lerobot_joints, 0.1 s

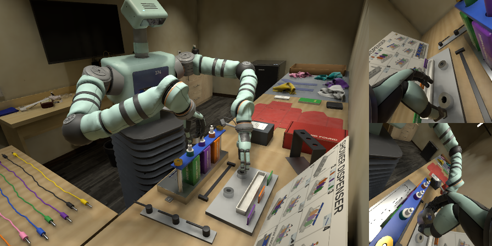R joints 66 46 -39 95 129 -100 -10, 478 -89 220, 1 0 -100, -13 99 0, 29, tips 13 17 104, 21 59 105, 6 58 105. L joints 79 49 -85 94 76 -44 43, 549 79 78, 0 0 -100, -74 67 0, 60, tips 13 -3 105, 20 -76 105, 5 -76 105. Torso joints 255. Base. Camera 943 -502 544, -72 57 -40, 64 76 -6
{"right_j1.pos": 66.4, "right_j2.pos": 45.5, "right_j3.pos": -39.0, "right_j4.pos": 95.3, "right_j5.pos": 129.1, "right_j6.pos": -99.7, "right_j7.pos": -9.9, "right_grip.pos": 36, "right_thumb_x.pos": 12.6, "right_thumb_y.pos": 17.5, "right_thumb_z.pos": 104.4, "right_index_x.pos": 20.6, "right_index_y.pos": 59.1, "right_index_z.pos": 105.3, "right_middle_x.pos": 5.7, "right_middle_y.pos": 58.5, "right_middle_z.pos": 105.1, "left_j1.pos": 79.4, "left_j2.pos": 49.2, "left_j3.pos": -84.9, "left_j4.pos": 93.6, "left_j5.pos": 75.8, "left_j6.pos": -44.3, "left_j7.pos": 43.0, "left_grip.pos": 74, "left_thumb_x.pos": 12.5, "left_thumb_y.pos": -3.1, "left_thumb_z.pos": 104.5, "left_index_x.pos": 20.3, "left_index_y.pos": -75.7, "left_index_z.pos": 105.4, "left_middle_x.pos": 5.4, "left_middle_y.pos": -75.7, "left_middle_z.pos": 105.3, "t1.pos": 254.7, "forward.pos": 0.0, "left.pos": 0.0, "turn_left.pos": 0.0}

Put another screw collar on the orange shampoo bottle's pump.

{"right_j1.pos": 64.8, "right_j2.pos": 46.5, "right_j3.pos": -39.4, "right_j4.pos": 100.0, "right_j5.pos": 131.6, "right_j6.pos": -100.4, "right_j7.pos": -10.8, "right_grip.pos": 17, "right_thumb_x.pos": 14.3, "right_thumb_y.pos": 34.3, "right_thumb_z.pos": 100.4, "right_index_x.pos": 19.5, "right_index_y.pos": 51.3, "right_index_z.pos": 103.5, "right_middle_x.pos": 5.4, "right_middle_y.pos": 50.8, "right_middle_z.pos": 102.4, "left_j1.pos": 79.4, "left_j2.pos": 49.1, "left_j3.pos": -84.9, "left_j4.pos": 93.5, "left_j5.pos": 75.8, "left_j6.pos": -44.4, "left_j7.pos": 43.0, "left_grip.pos": 74, "left_thumb_x.pos": 12.6, "left_thumb_y.pos": -3.4, "left_thumb_z.pos": 104.5, "left_index_x.pos": 20.3, "left_index_y.pos": -75.9, "left_index_z.pos": 105.3, "left_middle_x.pos": 5.3, "left_middle_y.pos": -75.2, "left_middle_z.pos": 105.3, "t1.pos": 254.7, "forward.pos": -0.1, "left.pos": 0.0, "turn_left.pos": 0.0}
